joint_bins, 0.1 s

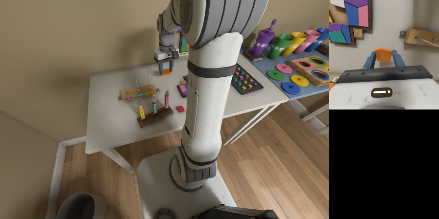R joints 7 13 107 1 59 163, 523 -52 81, 1 1 -100, -17 98 1, 48. Torso joints 307. Camera -8 128 527, 54 -18 -82, -31 -95 0

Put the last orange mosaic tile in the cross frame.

139 124 135 128 125 118 97 128
